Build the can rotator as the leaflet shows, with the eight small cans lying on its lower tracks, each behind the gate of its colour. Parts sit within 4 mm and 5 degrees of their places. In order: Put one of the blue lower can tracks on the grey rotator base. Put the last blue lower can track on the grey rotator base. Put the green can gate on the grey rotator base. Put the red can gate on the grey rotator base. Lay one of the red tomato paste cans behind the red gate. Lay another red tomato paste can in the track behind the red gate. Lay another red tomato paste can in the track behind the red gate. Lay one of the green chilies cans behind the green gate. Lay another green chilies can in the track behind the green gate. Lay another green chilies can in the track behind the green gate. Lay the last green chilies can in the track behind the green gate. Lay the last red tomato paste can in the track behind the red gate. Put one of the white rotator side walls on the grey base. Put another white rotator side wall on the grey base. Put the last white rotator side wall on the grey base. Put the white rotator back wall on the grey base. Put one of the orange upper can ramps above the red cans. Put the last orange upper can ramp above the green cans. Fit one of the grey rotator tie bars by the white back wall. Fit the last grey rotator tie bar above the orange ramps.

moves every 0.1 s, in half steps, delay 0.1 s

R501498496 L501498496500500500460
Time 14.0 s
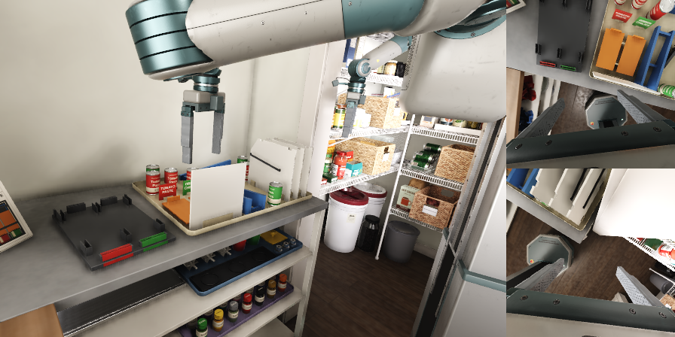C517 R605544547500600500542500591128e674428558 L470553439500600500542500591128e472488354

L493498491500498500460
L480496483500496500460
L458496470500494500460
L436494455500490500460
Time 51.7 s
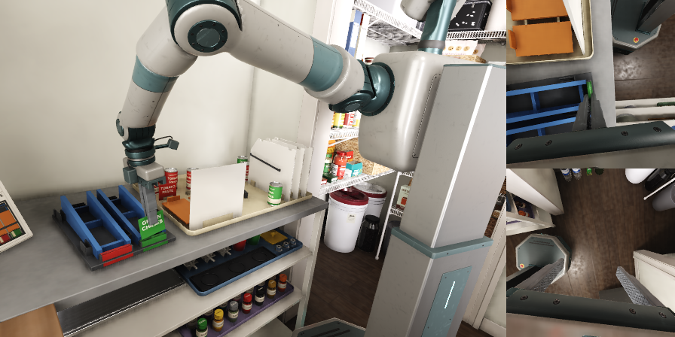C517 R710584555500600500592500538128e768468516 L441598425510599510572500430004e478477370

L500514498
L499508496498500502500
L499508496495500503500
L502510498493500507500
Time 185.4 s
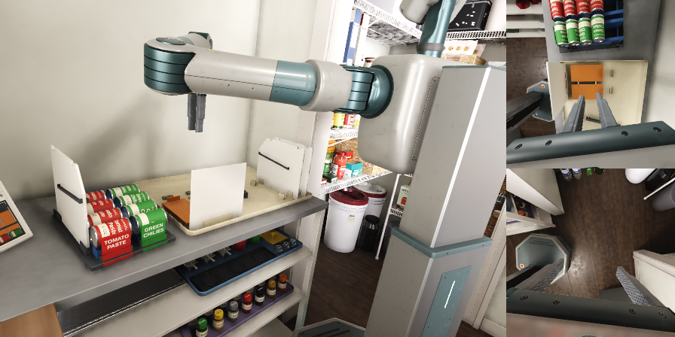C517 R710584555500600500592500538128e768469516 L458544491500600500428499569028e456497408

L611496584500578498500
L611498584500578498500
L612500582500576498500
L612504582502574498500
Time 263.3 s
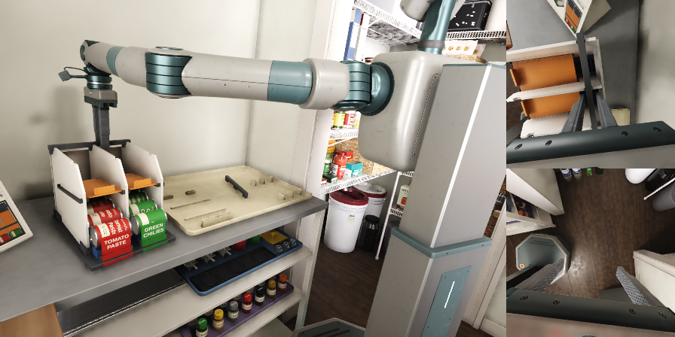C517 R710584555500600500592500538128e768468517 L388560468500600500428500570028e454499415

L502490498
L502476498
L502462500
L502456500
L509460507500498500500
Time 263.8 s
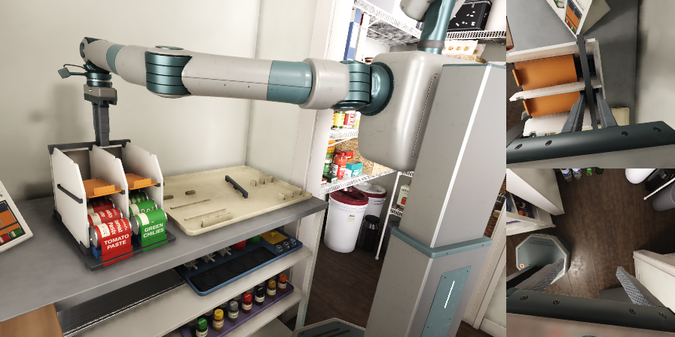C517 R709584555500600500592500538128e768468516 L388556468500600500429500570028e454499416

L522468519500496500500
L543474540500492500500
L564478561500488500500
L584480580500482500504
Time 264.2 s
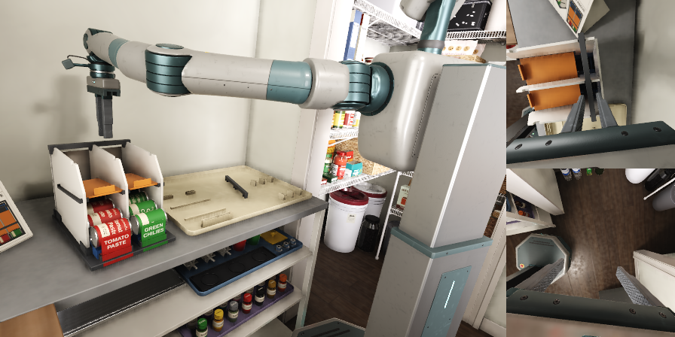C517 R709584555500600500592500538128e768468516 L391552471500600500427500569028e454498416

L596484592500476500500
L604490597500472500500
L605496598500468500500
L607506598500466498500e493504535
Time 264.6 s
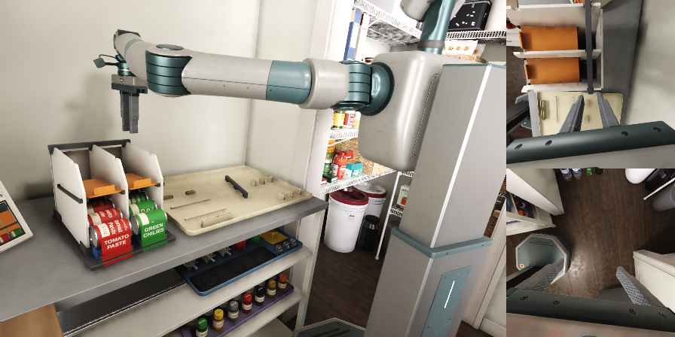C517 R710584555500600500592500538128e768468517 L405549486499600500419500559032e454499418

L608514596502464498500
L608526592502462498500
L607540588502462498500
L605552583500460498500
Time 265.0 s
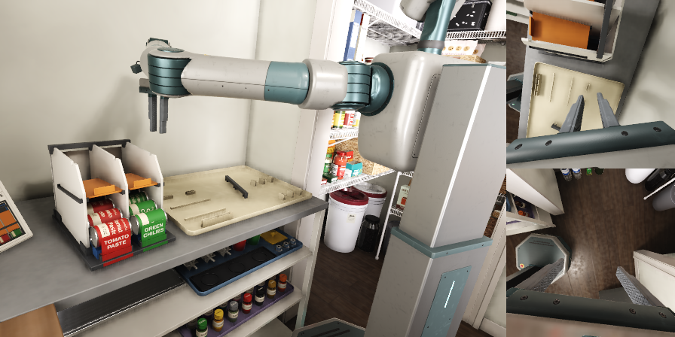C517 R710584555500600500592500538128e768468516 L426552504499600500408499539032e453500426

L604562579500458498500
L602568577500458498500
L603572573502458500500
L603572573502458500500
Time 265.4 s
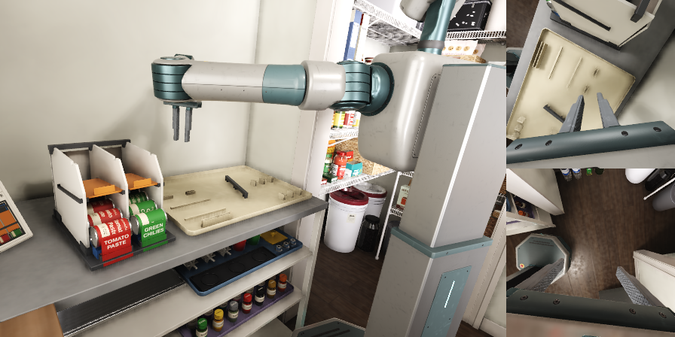C517 R710584555500600500592500538128e768468516 L443563518500600499401500516032e452505435

L603570573502458500500
L604564577500460498500
L604558579500460498500e514538591
L605554583500462498500e517536593
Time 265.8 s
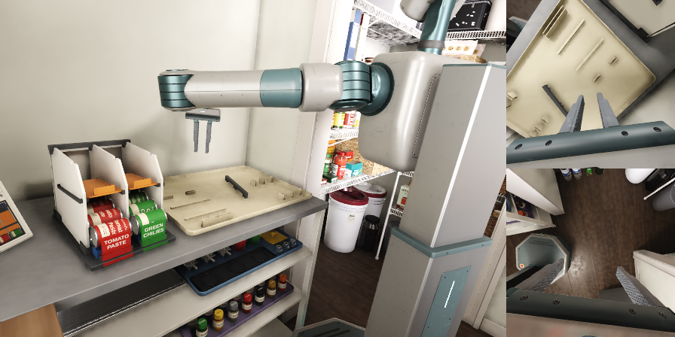C517 R710584555500600500592500538128e768468516 L458573529499600500400499494032e453511445

L603554583502464500500
L602560581502466500500
L596570578502470500500
L583582568500472500500
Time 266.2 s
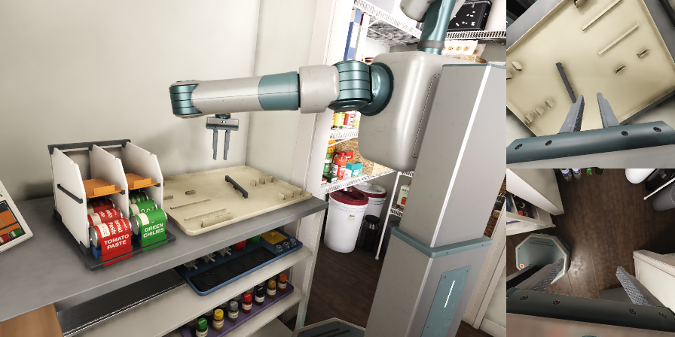C517 R710584555500600500592500538128e768468516 L475583543500600499404500473032e457517461

L565594554500476500500
L546594535502482500500
L526578518502488500500
L509552507
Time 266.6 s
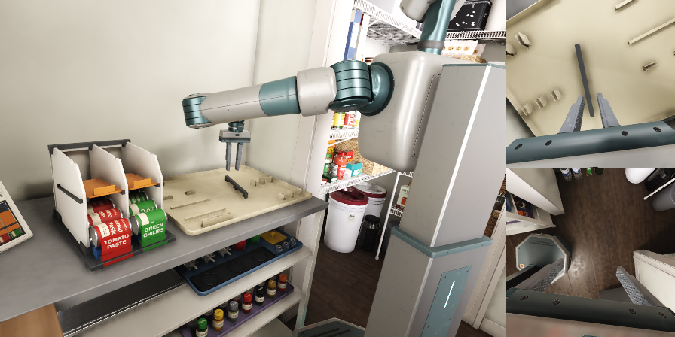C517 R710584555500600500592500538128e768468516 L488600554500600499409499458032e463528474

L502526500
hold
hold
hold
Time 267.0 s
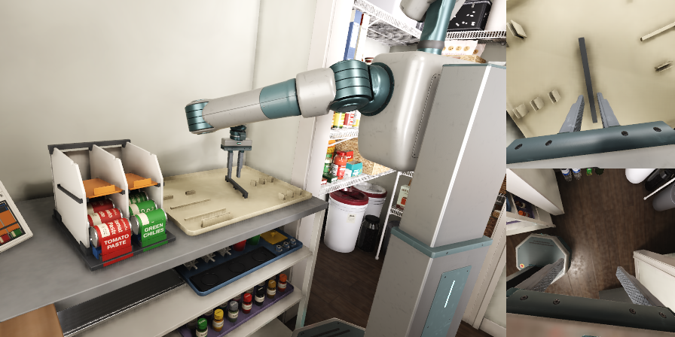C517 R710584555500600500592500538128e768468516 L489605555500600500410499457032e464530474

hold
hold
L498500498
L496500497
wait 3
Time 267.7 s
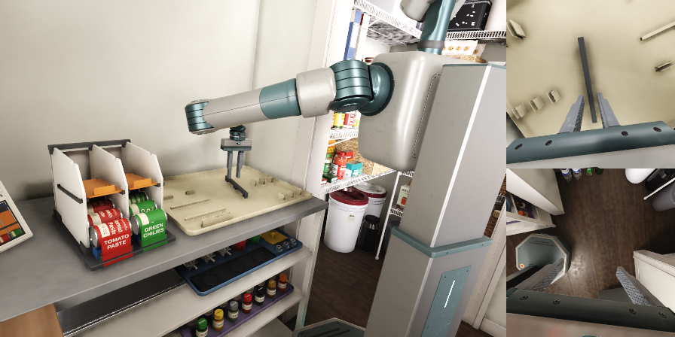C517 R710584555500600500592500538128e768468516 L489605555500600500410500457032e464530474

L501510494
L503520492
L503534492
L503540496
L500538498
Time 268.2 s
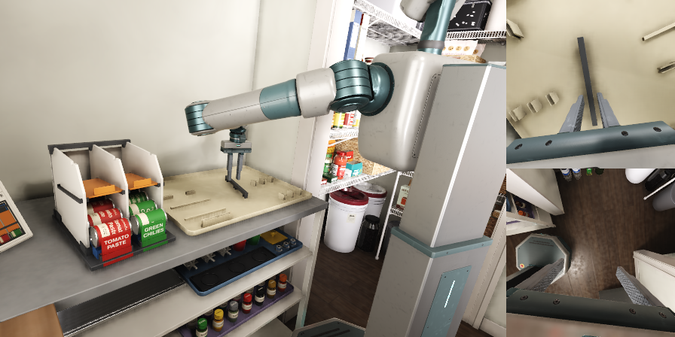C517 R710584555500600500592500538128e768468516 L489609554500600499410499457032e465532473

L500530498
L501518496
hold
L500500498502498500500
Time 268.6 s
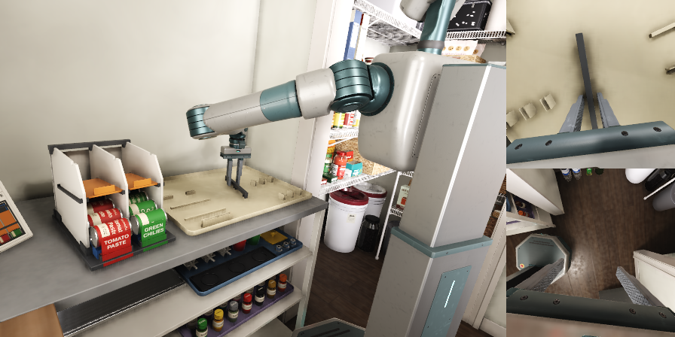C517 R710584555500600500592500538128e768468516 L489614554500600499410499457032e465534473

L500498500502498500468
hold
L500498498500500500500
hold
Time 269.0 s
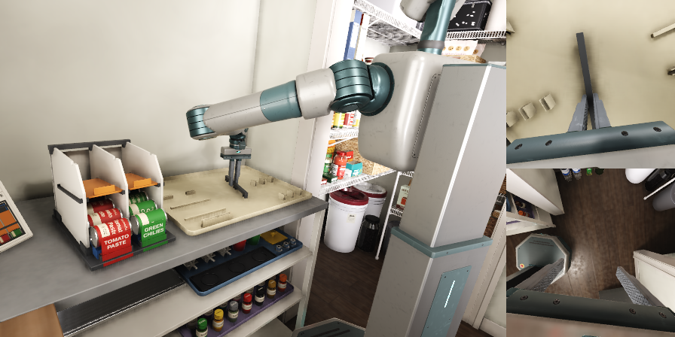C517 R710584555500600500592500538128e768468516 L489614554500600500410500456013e465534473

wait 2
L498484498
L498468498
L496446497500502500500
L495428489500504500500
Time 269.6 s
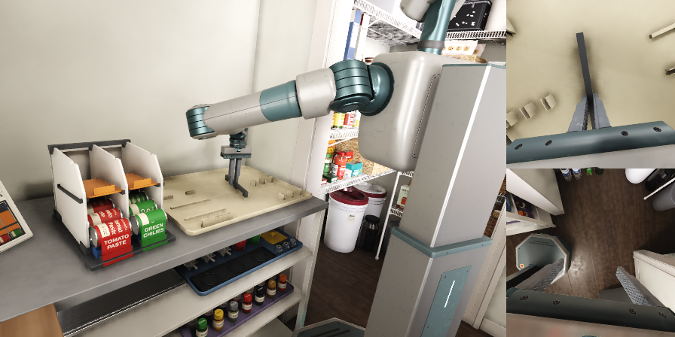C517 R710584555500600500592500538128e768468516 L489612554499600500410500456013e465533473

L484408471500510498500
L470396453500516498500
L455396429498520498500
L446404412498524500500e461436416
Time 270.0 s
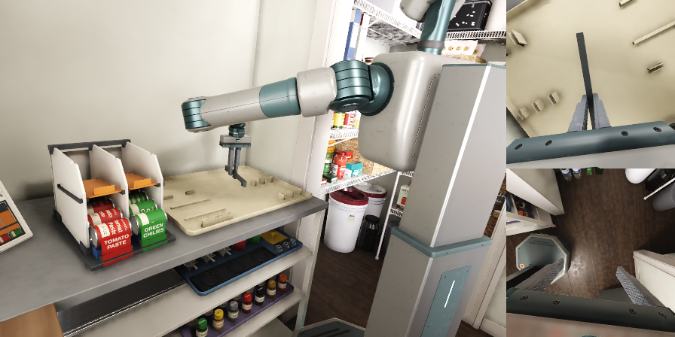C517 R710584555500600499592500538128e768468516 L486597549500600501407500462013e460524466

L437414400498528500500
L434420394500532500500
L432426392498534500500
L432426392498534500500
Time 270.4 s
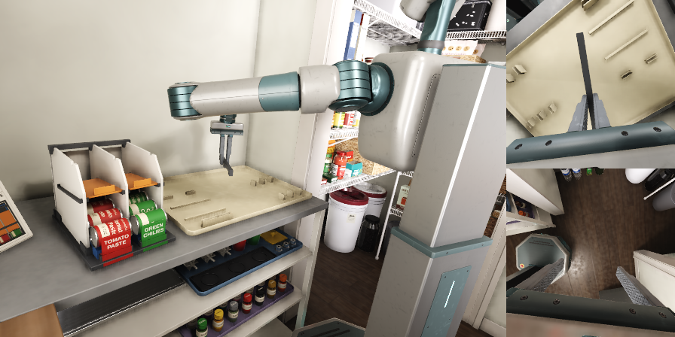C517 R710584555500600500592500538128e768468516 L477584535500600500403500476013e455516453

L434426392498536500500
L436420394500538500500
L438416396500538500500
L439412399498538500500
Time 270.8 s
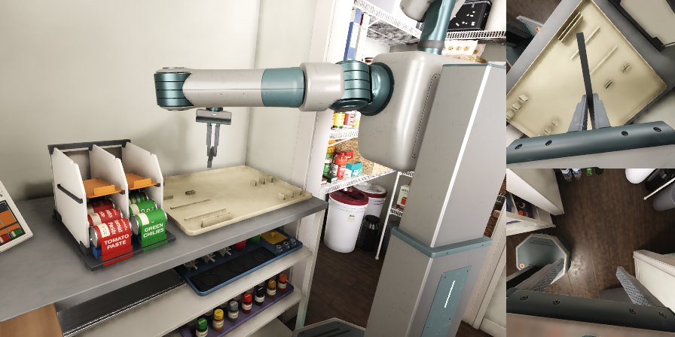C517 R710584555500600500592500538128e768468516 L466571518500600500400500497013e453508433

L439412399498540500500
L439412399498540500500
L438420394500540500500
L437428390500540500500
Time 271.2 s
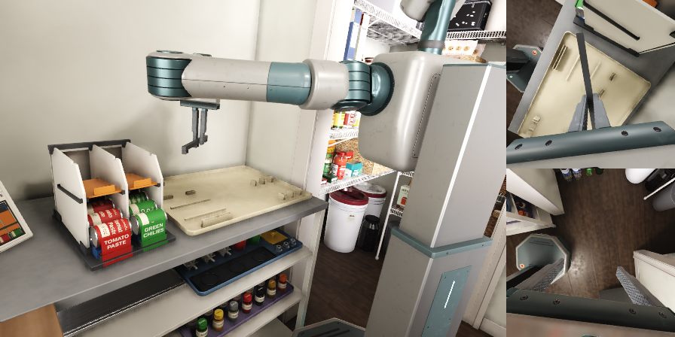C517 R710584555500600500592500538128e768468516 L455557501500600500402500520013e454500416

L433442384500538500500
L430456379498538500500
L428472377498536500500
L426486377498536502500e539480412
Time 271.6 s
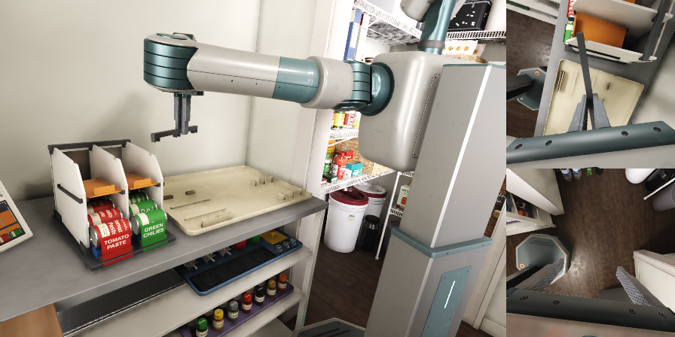C517 R710584555500600500592500538128e768468516 L444546482500600501409500541013e459494399

L424496376500534502500e542482415
L424506376500532502500e541484425
L424514376500528500500e540482433
L428522381498524500500e536486442
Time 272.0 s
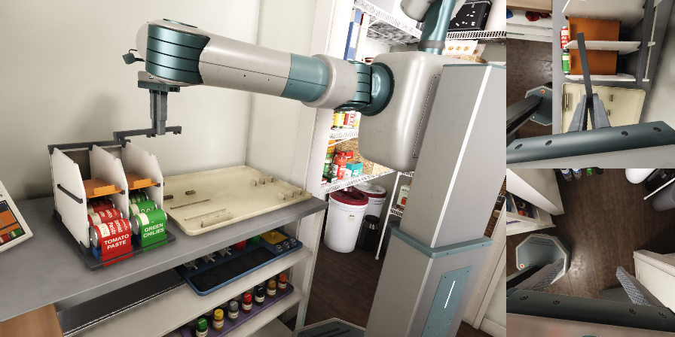C517 R710584555500600500592500538128e768468516 L431545461500600501419500559013e466491385

L438526394498520502500e531490454
L449528414500516502500
L468526443
L482524467
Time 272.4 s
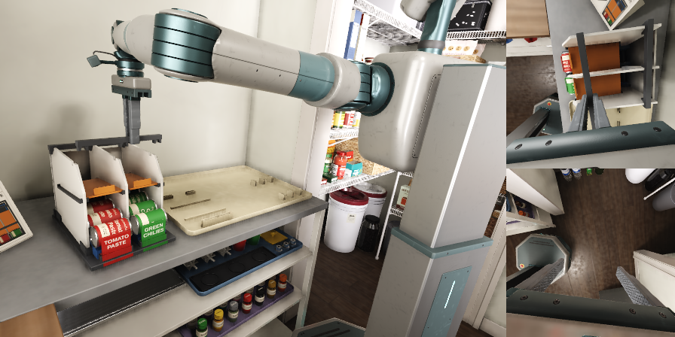C517 R710584555500600500592500538128e768468517 L420549443501600500427500569013e471489376

L494514485
L499506494
hold
hold
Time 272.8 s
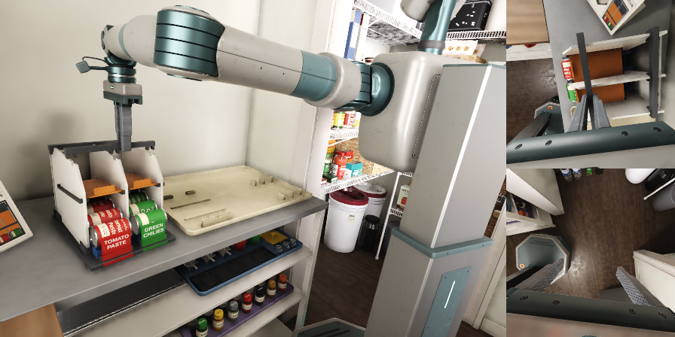C517 R710584555500600500592500538128e768468517 L417553439500600500428500570013e472488374

hold
hold
hold
L504498501
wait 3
